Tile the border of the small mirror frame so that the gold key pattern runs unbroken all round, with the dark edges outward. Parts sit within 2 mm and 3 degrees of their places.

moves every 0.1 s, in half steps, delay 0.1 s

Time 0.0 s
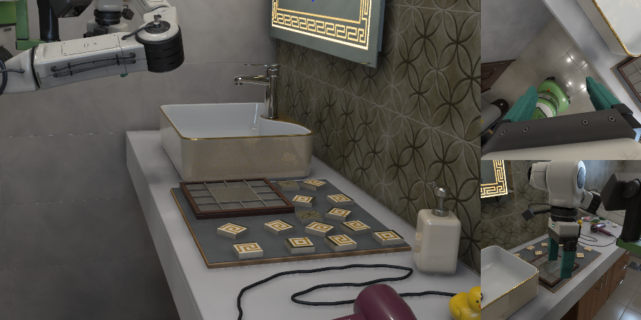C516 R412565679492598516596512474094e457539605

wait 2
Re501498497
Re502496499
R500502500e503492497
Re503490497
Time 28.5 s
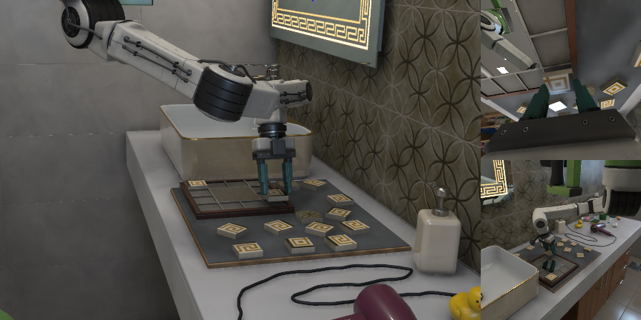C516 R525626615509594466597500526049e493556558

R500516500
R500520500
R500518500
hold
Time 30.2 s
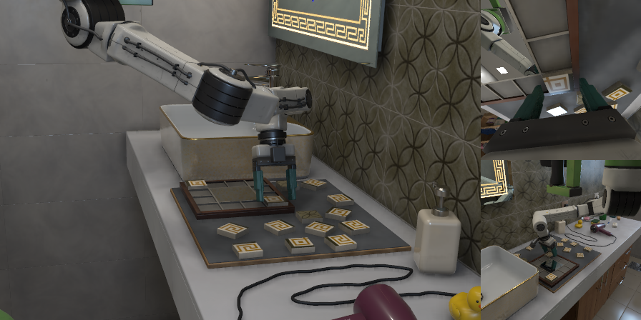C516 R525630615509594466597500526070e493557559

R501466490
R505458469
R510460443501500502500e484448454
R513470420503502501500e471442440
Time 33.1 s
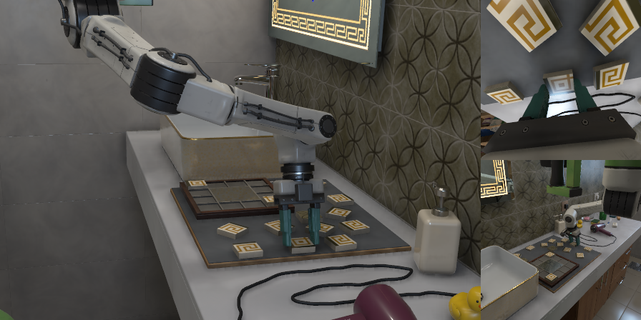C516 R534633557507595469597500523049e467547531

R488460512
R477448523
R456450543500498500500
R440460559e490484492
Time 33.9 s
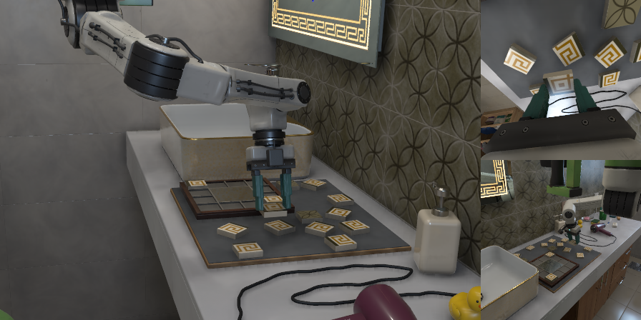C516 R518619573508595469597499524049e465541528

R427498573
R427500573e525530522
R427506573e533532529
R428512571498498501500e552510537
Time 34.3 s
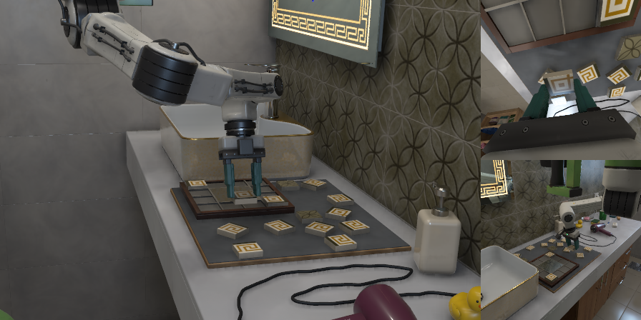C516 R503618588508595469597500525049e469544531

R434518565e554512540
R441522558e552516544
R457528542e543510537
R475528524e527508526
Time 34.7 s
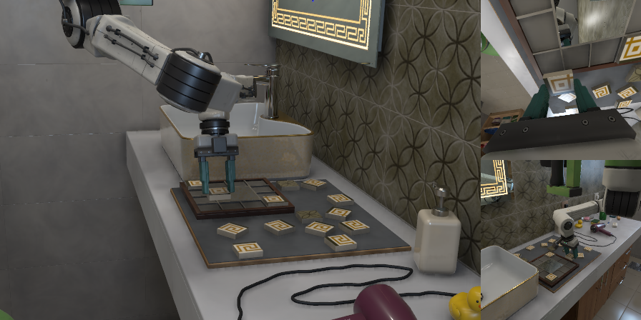C516 R489622602508595468597500526049e479548540

R489518509
hold
R500500500
hold
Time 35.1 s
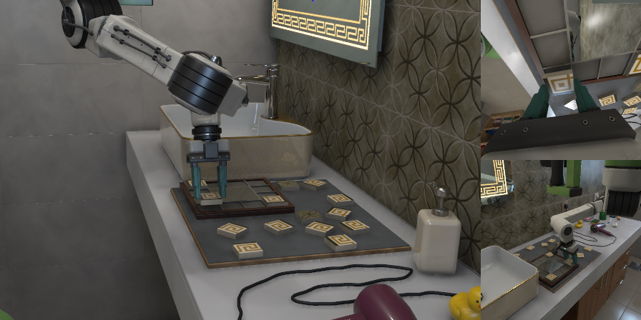C516 R486626605508595468597500526049e483549543

R500502500
R498510501500498500500
R498518501
R500520500
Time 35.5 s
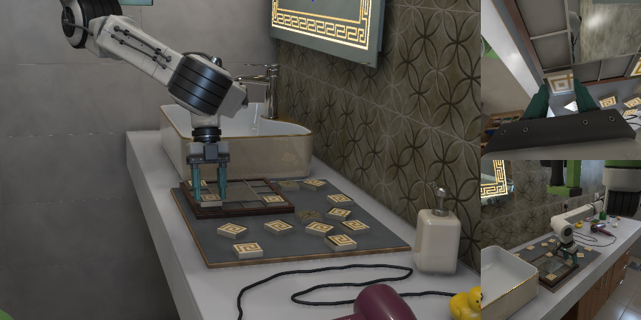C516 R485627605508595469597500526049e483550543

R500518500
hold
hold
R500502500
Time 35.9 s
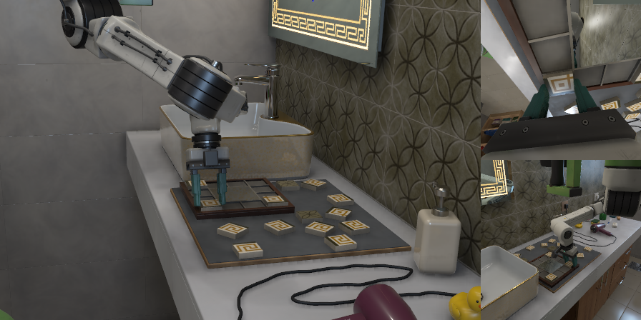C516 R485630605508595469596500526049e483551544

hold
R500502500500500500521
hold
hold
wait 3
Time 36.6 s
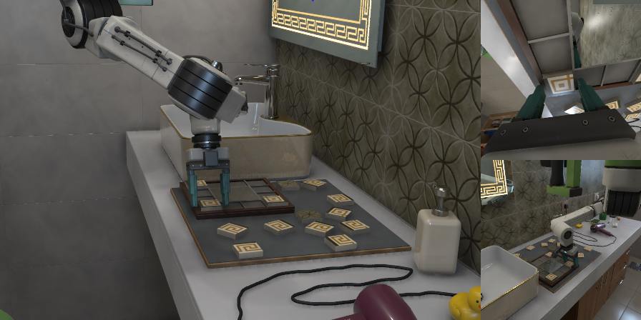C516 R486630605508595469596500526069e483552544

R500498500
R500486500
R503472501503502501500
R522462501510510501500
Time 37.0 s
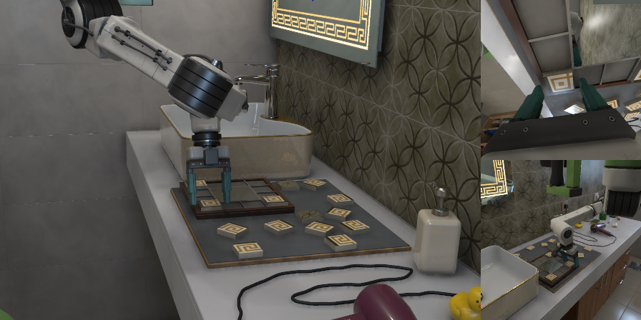C516 R486629605508595469596501526070e483551544

R548458502516518504500
R576464503521522504500e472488472
R595476504525526504500
R605486505524526502500
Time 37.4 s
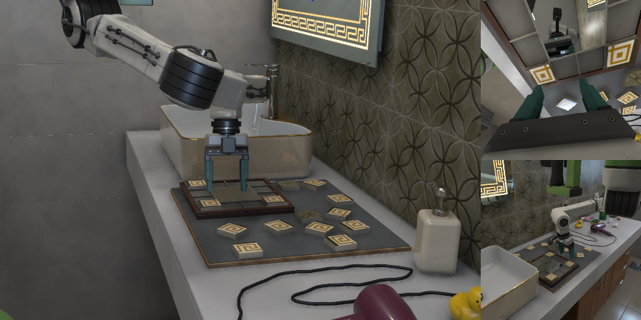C516 R497621606502598480599500513070e479547539

R610490505525526499500
R611496506525526499500
R611500504525528499500
R612504505526528496500e508532518
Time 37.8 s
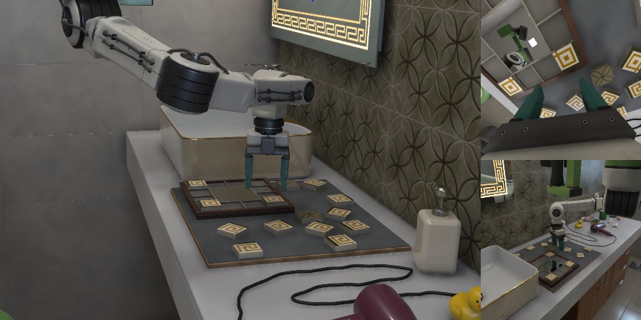C516 R521619607499600498600501494070e477548538

R612508505525526495500e508540521
R611514504524526493500
R610520505524526493500
R604526506524526490500
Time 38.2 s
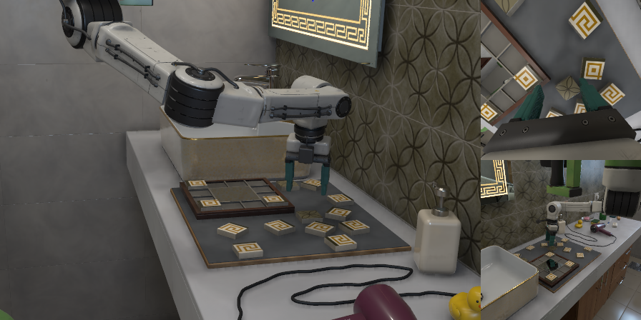C516 R544621608503599516597501474070e480555543

R590534507522526489500
R563538504520524490500
R537536504515520491500
R515524502508512493500
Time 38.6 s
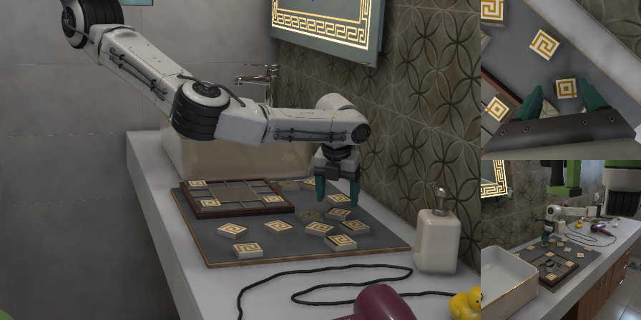C516 R561628609513594530590501457070e482563549

R504510502502504496500
hold
hold
hold
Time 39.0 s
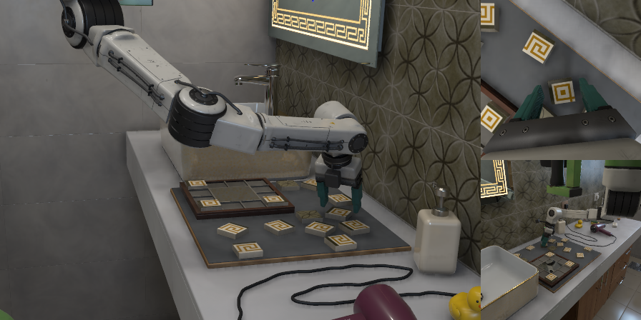C516 R562630609516593532589500454070e481566550

hold
R498510501500502500460
R498518501500502500460
R498514501500500500460
R498504501500500500500
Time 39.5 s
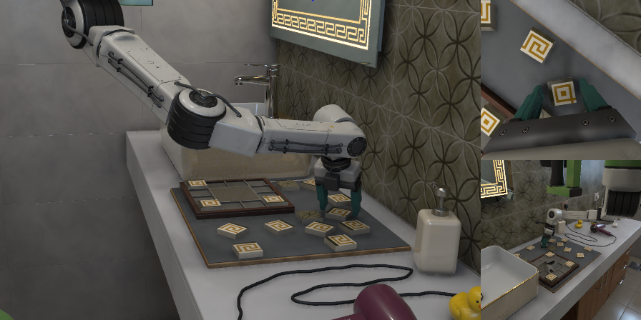C516 R562633609517593532589500454069e481567550

R500500500500500500460
R500500500500500500460
R500500500500500500490
R500498500500500500490
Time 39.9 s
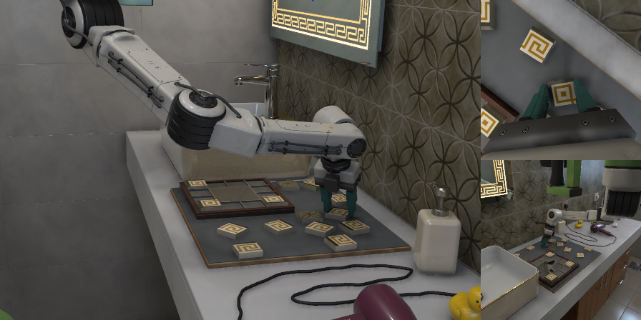C516 R562633609517593532589500454049e481567550

R500488500500500500490
R498474501500502500500
R490458511500510500500
R478450525500520500500
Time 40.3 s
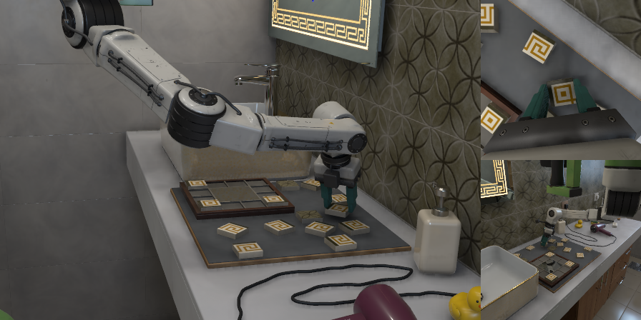C516 R562629609517593531588500452049e481566550

R458452543500526500500
R444460559501528502500
R434470569501530502500e496502498
R432478570501530502500
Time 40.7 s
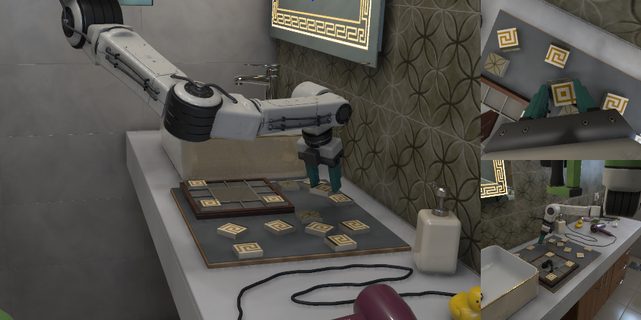C516 R552620619523593528577500437049e479563546

R431486571500530500500
R431492571500530500500
R430496574501530502500
R431500571499530503500
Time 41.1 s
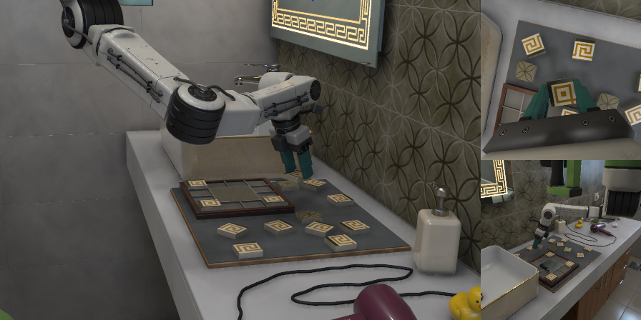C516 R538618634529593522562500421049e480564548

R431506571498530501500e523532551
R432512570500530500500
R435518567500530500500
R443524557500530500500
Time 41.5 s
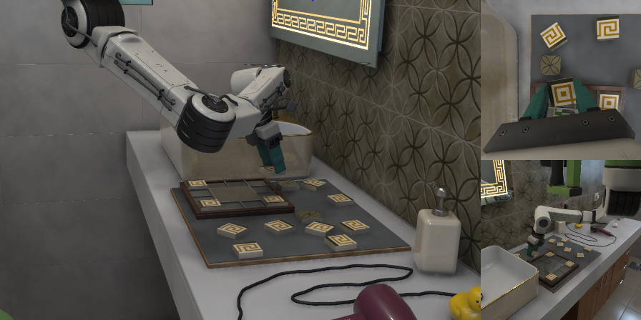C516 R523619649532593516543500410049e485571558

R459528541500526500500
R477528523500522500500
R490518511
R496506505500504500500
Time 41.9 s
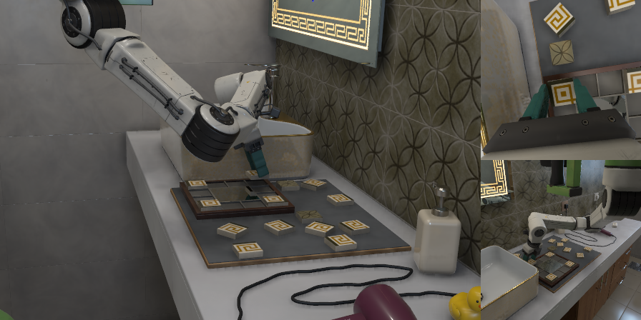C516 R516625657535593509526500404049e487578568

hold
hold
R501508497
R501518497
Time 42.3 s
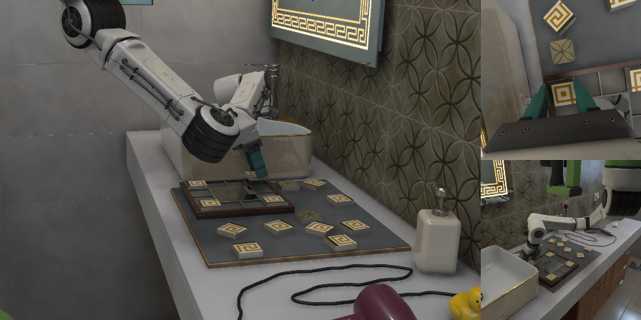C516 R516626657535593509526500403049e487579569

R501520497
R500516500
R500510500
hold
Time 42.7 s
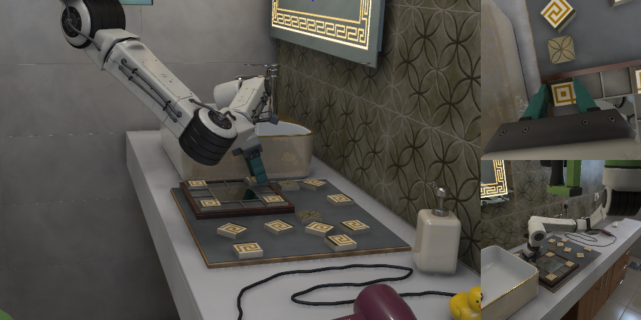C516 R516630657535593509526500403049e485580569

hold
R500500500500500500516
hold
hold
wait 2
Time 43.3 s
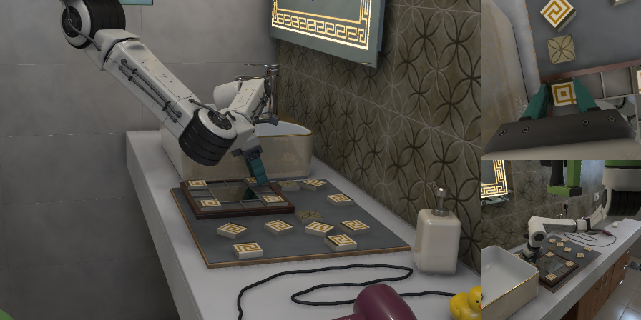C516 R516630657535593509526500403054e485580569

hold
R500498500
R500486500
R502474499500502500500
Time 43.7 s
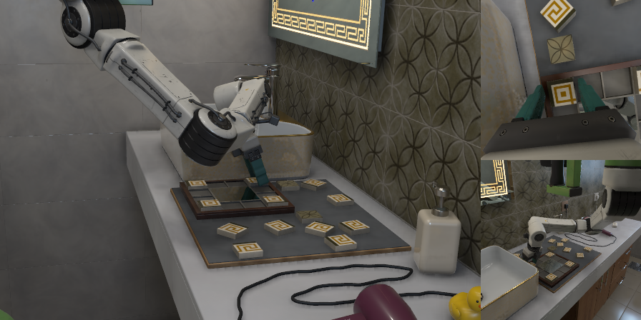C516 R516630657535593509526500403065e485580569

R510468501499512503500
R524472502499524503500
R539478503499532503500e525492530
R549484504500534504500e536474532
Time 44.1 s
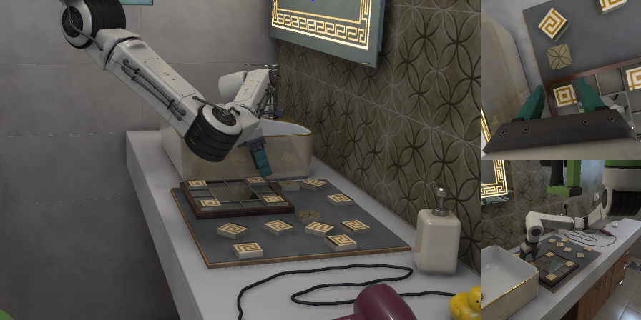C516 R519624657534594505514500401065e488579571

R556490504500536504500e536472532
R559494505499536503500e534468533
R557498506499536503500e534466533
R557500506499534503500
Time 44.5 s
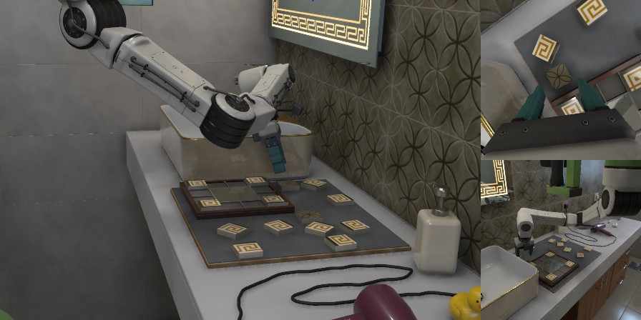C516 R531622658531595496488500401065e495573578

R557504506502534503500
R555506507502534503500
R555510507501536502500
R552516506501536502500
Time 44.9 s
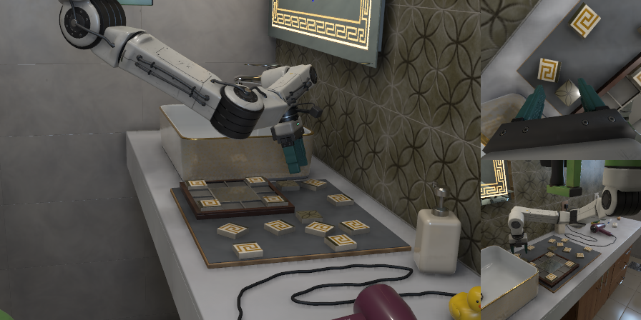C516 R543623659527596489463500407065e499570586

R547522505502534503500
R539526503502534503500
R524526502501530502500
R510522501503524501500
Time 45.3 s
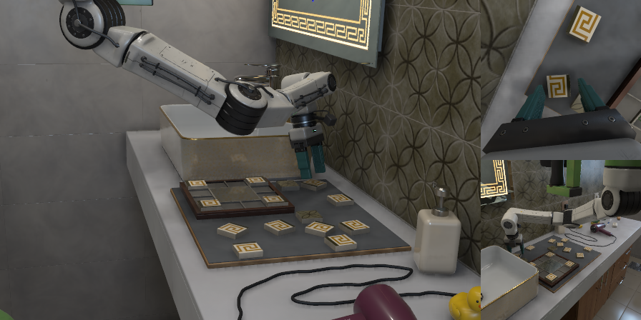C516 R552628660521597484441499419065e502570595

R503514501502514499500
hold
hold
R500498500500500500500
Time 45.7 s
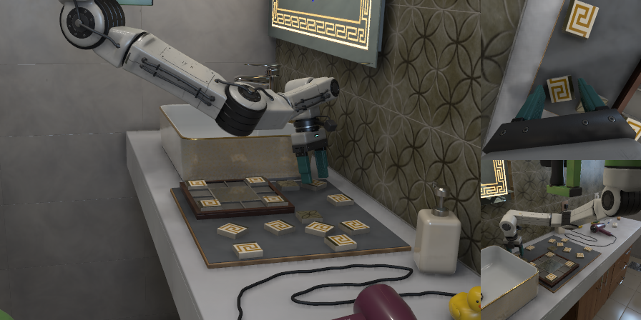C516 R553631661519597483434500425065e501571598

hold
R502500499
R502502499500498500500
R500510500
R500516500
R500512500
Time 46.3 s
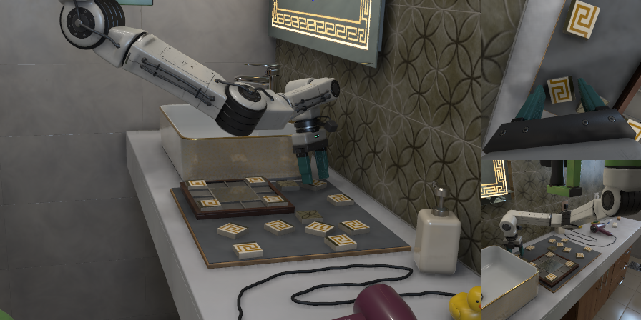C516 R553631660519597483434500424065e501572598

hold
R498500501
hold
R500500500500500500460
R500498500500500500460
R500498500500500500460
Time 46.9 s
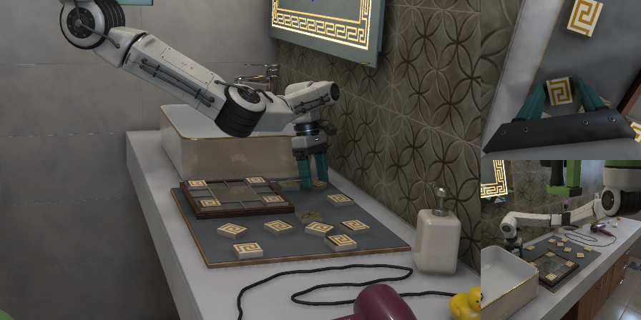C516 R553633661519597483434500424065e501572598

hold
R500500500500500500460
R500500500500500500490
R500498500500500500490
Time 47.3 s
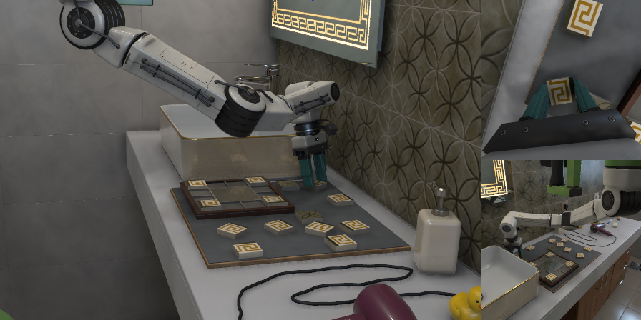C516 R553633661519597483435500424049e501572598

R500488500500500500490
R496474498500498500500
R487456487500486500500
R476446472500472500500
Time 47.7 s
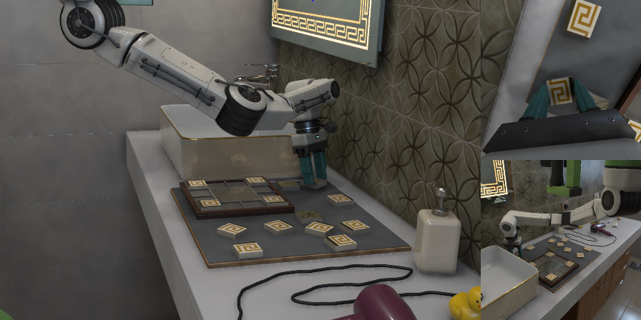C516 R553631660519597483435500424049e501571598

R459448450500464500500
R441458432500462500500
R431472422500460500500
R429482419498460501500
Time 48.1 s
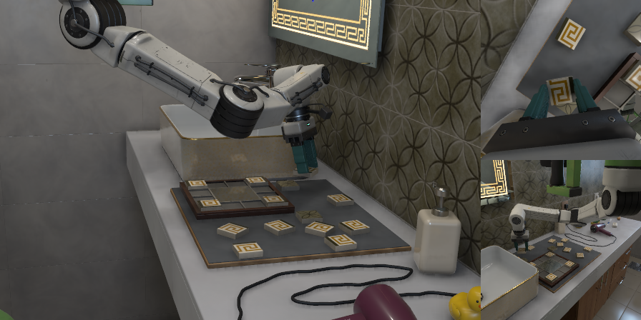C516 R545620651524597489454501411049e498570581

R428490417499460503500
R427496416499460503500
R427502416501460502500
R429508419500460500500e412498403
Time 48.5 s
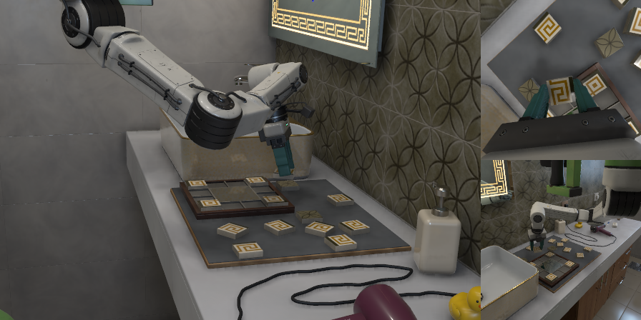C516 R530618634526597496482500402049e486570559

R433518426500458500500e409496412
R441526435498460501500
R457530451499466503500
R474530471501472502500
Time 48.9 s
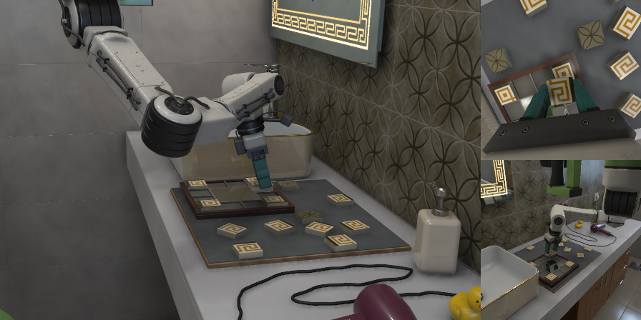C516 R516621618526596503512500401049e468568540

R488520488500482500500
hold
R500500500
hold
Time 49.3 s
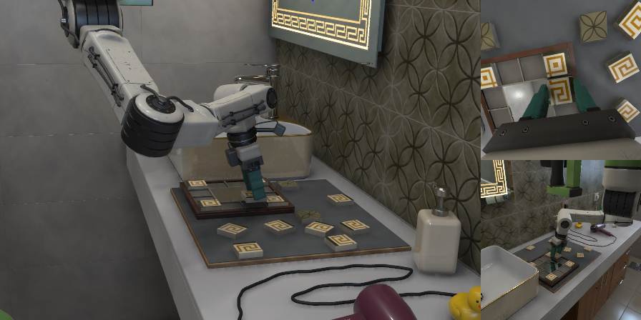C516 R513626614525597507526500403049e462567535

R500500500
R500508500
R500518500
R500522500
R500518500
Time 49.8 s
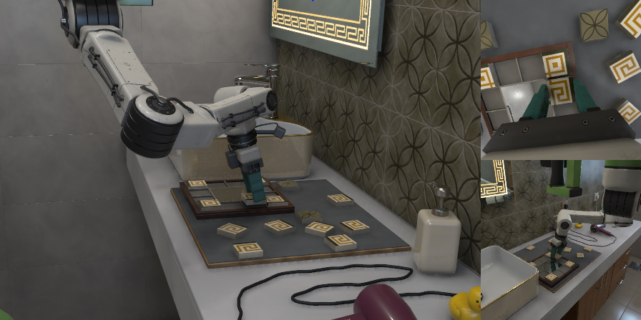C516 R513628614525597506526500403049e461568536

hold
R500502500
hold
hold
R500502500498500501521
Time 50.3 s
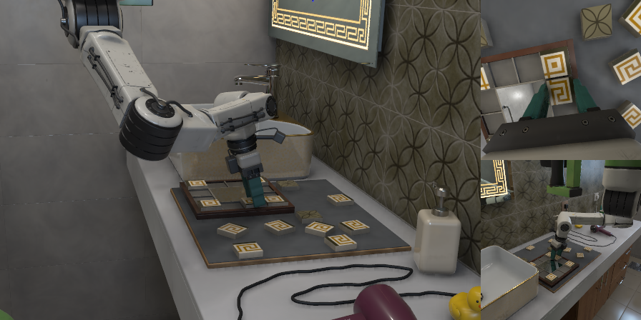C516 R513630614525597506526500403049e461569536

hold
hold
hold
hold
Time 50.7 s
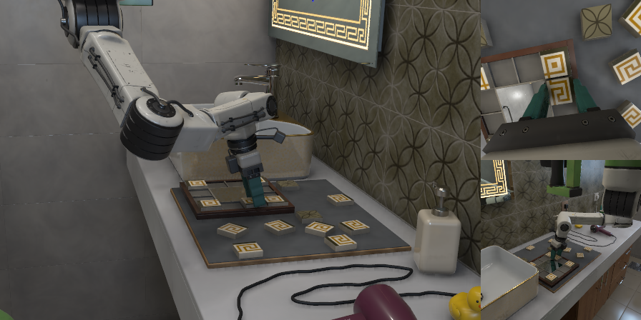C516 R513630614525597506526499403052e461569536

hold
hold
hold
R500492500
R500478500
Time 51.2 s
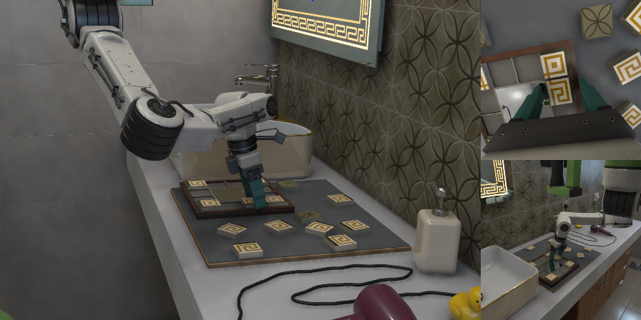C516 R513630614525597506526499403070e461569536

R506468494502508499500
R520464483501520497500
R536468467501528497500
R551474453501532497500
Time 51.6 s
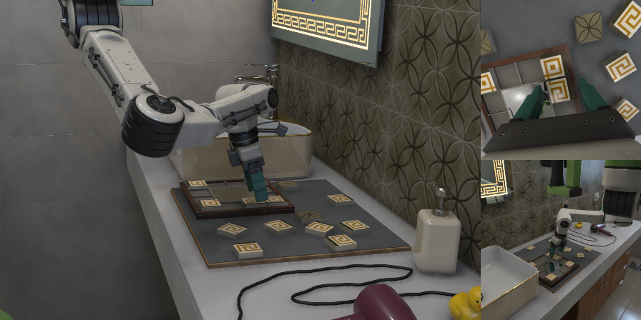C516 R514625612526596505519500402070e462567536

R562482444501534497500
R566490442500536496500
R564498443500536496500
R563502442500536496500e504508507
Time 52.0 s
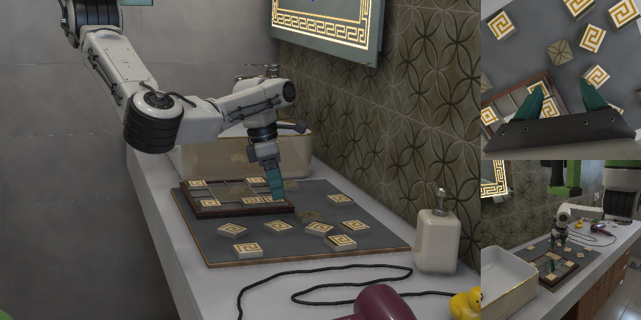C516 R527621602528596498495500400070e462565535

R563508442498536497500
R561512443498536497500
R559520446498534497500
R551528453500534496500
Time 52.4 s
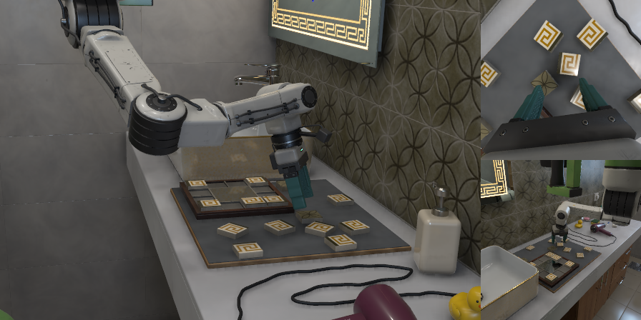C516 R540622589529595490468500405070e464567537

R539532463497532495500
R523530477498530497500
R510524489498520497500
R502512496499510498500
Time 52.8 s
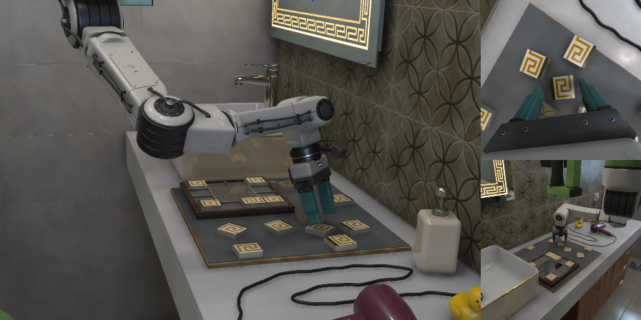C516 R549629582528594482447500415070e467569540

hold
hold
hold
R500508500500498500460
R500516500499498498460
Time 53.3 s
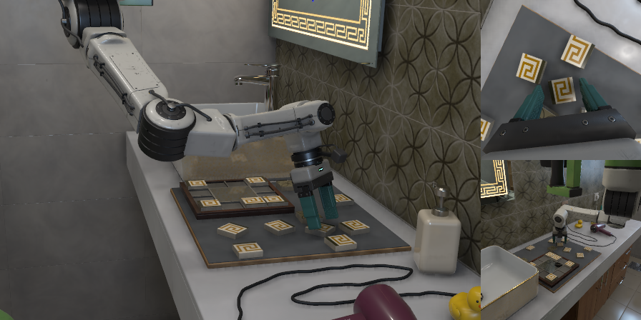C516 R549630581528594481443500418070e467570541

R498514501499498498460
R498506501500498500460
R497500499500500500460
R500500500500500500460
